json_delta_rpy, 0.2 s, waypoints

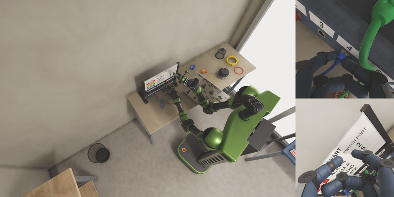R 674 -131 1272, 87 -24 -42, -47 -60 -65, 0, tips 0 -12 146, 12 21 146, -12 -22 98. L 760 -100 918, 74 5 -67, 30 -92 26, 0, tips 0 2 141, 12 -20 147, -12 21 97. Base. Camera 189 653 2552, 34 -29 -89, -71 -70 -5

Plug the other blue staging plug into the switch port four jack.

{"right": {"position": {"x": 1.1, "y": -0.5, "z": -0.7}, "thumb": {"thumb_x": 0.0, "thumb_y": 0.1, "thumb_z": 0.0}, "index": {"index_x": 0.0, "index_y": 0.1, "index_z": -0.1}, "middle": {"middle_x": 0.0, "middle_y": -0.3, "middle_z": -0.9}}, "left": {"position": {"x": 6.8, "y": -0.7, "z": -2.4}, "rotation": {"roll": 1.0, "pitch": -0.6, "yaw": 0.8}, "thumb": {"thumb_x": 0.0, "thumb_y": -10.2, "thumb_z": -5.1}, "index": {"index_x": 0.0, "index_y": 25.7, "index_z": -9.8}, "middle": {"middle_x": 0.0, "middle_y": 0.1, "middle_z": -0.4}}, "base": {"forward": 0.1, "left": -0.2, "turn_left": 0.0}}
